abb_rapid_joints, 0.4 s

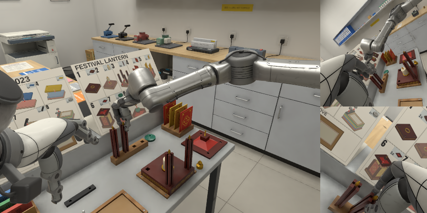R joints 85 21 -83 74 52 -69 79, 784 60 147, 0 0 -100, 100 0 0, 7, tips 16 32 134, 17 64 135, 7 47 80, -11 44 71. L joints 46 106 -39 120 146 -41 -48, 522 352 304, 17 -29 -94, -48 81 -34, 104, tips 9 10 133, 25 -112 135, 6 -113 135, -11 -113 131. Torso joints 701. Base. Camera 187 463 584, 63 -64 -45, -72 -69 -2
T_ROB_R: MoveAbsJ [84.8,21.3,-82.6,74.0,52.0,-68.5,79.5], vmax, fine, tool0;
T_ROB_R: g_MoveTo 6.6;
T_ROB_R: Set_thumb [15.6,32.4,134.2];
T_ROB_R: Set_index [17.0,63.7,135.2];
T_ROB_R: Set_middle [7.1,46.9,80.1];
T_ROB_R: Set_ring [-10.6,43.6,70.8];
T_ROB_L: MoveAbsJ [45.8,106.5,-39.3,119.6,146.0,-40.6,-48.1], vmax, fine, tool0;
T_ROB_L: g_MoveTo 103.7;
T_ROB_L: Set_thumb [8.8,10.0,133.1];
T_ROB_L: Set_index [24.9,-112.4,134.9];
T_ROB_L: Set_middle [6.5,-112.7,135.3];
T_ROB_L: Set_ring [-11.4,-113.2,131.3];
Set_torso [701.3];
Set_base [0.0,0.0,0.0];

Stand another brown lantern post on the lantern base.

T_ROB_R: MoveAbsJ [86.0,21.9,-81.5,74.9,53.1,-70.0,78.9], vmax, fine, tool0;
T_ROB_R: g_MoveTo 0.0;
T_ROB_R: Set_thumb [15.8,42.7,131.6];
T_ROB_R: Set_index [18.2,55.9,132.6];
T_ROB_R: Set_middle [7.1,47.0,74.5];
T_ROB_R: Set_ring [-10.6,43.6,65.3];
T_ROB_L: MoveAbsJ [45.8,106.5,-39.3,119.6,146.1,-40.6,-48.1], vmax, fine, tool0;
T_ROB_L: Set_thumb [8.8,9.9,133.1];
T_ROB_L: Set_middle [6.5,-112.6,135.3];
T_ROB_L: Set_ring [-11.4,-113.1,131.3];
Set_base [-0.1,0.0,0.0];
